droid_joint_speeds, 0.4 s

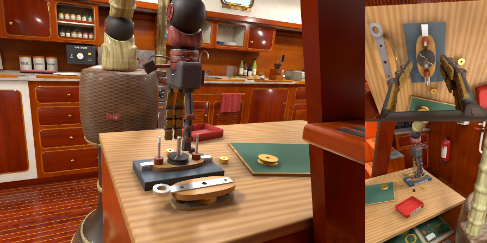R joints -21 37 28 69 0 46 -87, 674 243 96, 0 0 -100, -95 -31 0, 70. Torso joints 328. Base. Camera 1246 190 285, -96 10 -25, 9 99 6

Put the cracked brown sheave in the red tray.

[-0.01, 0.12, 0.05, -0.04, -0.02, -0.13, 0.02, 0.66, 0.000, 0.000, 0.000, 0.000]
